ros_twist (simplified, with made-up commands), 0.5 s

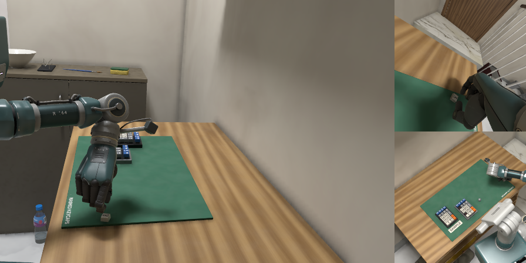R 499 -358 32, -1 1 -100, -6 -100 -1, 8, tips 18 31 106, 18 64 108, 7 44 74, -10 40 66, -21 39 59. Base. Camera 634 -1065 463, 8 95 -32, 99 -5 9

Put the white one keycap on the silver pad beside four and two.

twist: {linear: {x: 0.002, y: -0.012, z: -0.040}, angular: {x: -0.01, y: -0.01, z: -0.06}}
gripper: {position: 0.008}
thumb: {thumb_x: 0.000, thumb_y: 0.000, thumb_z: 0.000}
index: {index_x: 0.000, index_y: 0.000, index_z: 0.000}
middle: {middle_x: 0.000, middle_y: 0.000, middle_z: 0.000}
ring: {ring_x: 0.000, ring_y: 0.000, ring_z: 0.000}
little: {little_x: 0.000, little_y: 0.000, little_z: 0.000}
cmd_vel: {linear: {x: 0.000, y: 0.000}, angular: {z: 0.000}}
